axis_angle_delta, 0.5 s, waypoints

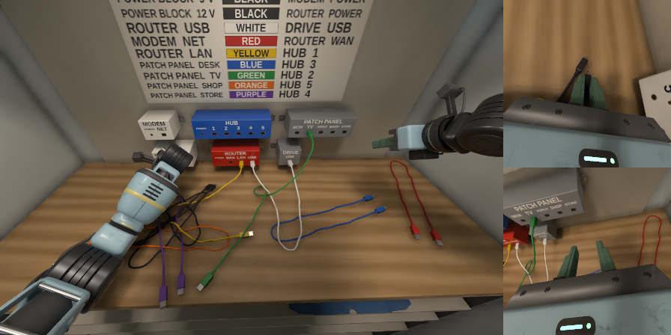R 586 -351 222, 76 8 -64, 10 -100 -1, 34. L 630 356 16, 16 68 -72, 97 -23 0, 11. Base. Head 0 40. Camera 185 0 479, 76 0 -64, 0 -100 0

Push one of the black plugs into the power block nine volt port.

right position: 0.1 0.0 0.0
left position: 0.1 -0.1 -0.2; rotation: -0.76 -0.08 -0.65 0.2; gripper: 0.0
base: 0.0 0.0 0.0
